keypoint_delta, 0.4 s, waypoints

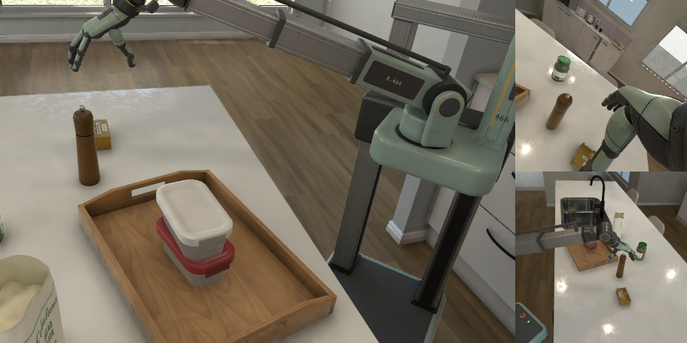R -329 465 1130, -4 100 -2, -91 -4 -42, 96, tips 18 -22 117, 22 108 123, 4 110 125, -13 110 121. Camera 722, 5 54 84, 100 -10 0

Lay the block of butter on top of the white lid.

R463590561493503501495497496t500500500i500499500r499499500
